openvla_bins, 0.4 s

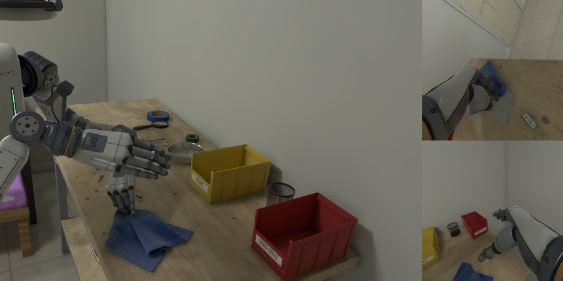R -142 42 764, 48 43 77, 86 -7 -50, 96, tips 15 -12 123, 21 106 124, 4 106 125, -13 107 122, -28 104 102. L -251 205 1070, 19 93 32, 13 -34 93, 0, tips 15 -32 123, 21 -48 125, 4 -46 125, -12 -47 122, -28 -86 110. Camera 665, 9 -91 -39

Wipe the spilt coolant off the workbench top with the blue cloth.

128 128 128 128 128 128 255 128 128 128 128 128 128 128 128 128 128 128 128 128 128 128 106 113 160 128 128 128 0 128 128 128 128 128 128 128 128 128 128 128 128 128 128 128
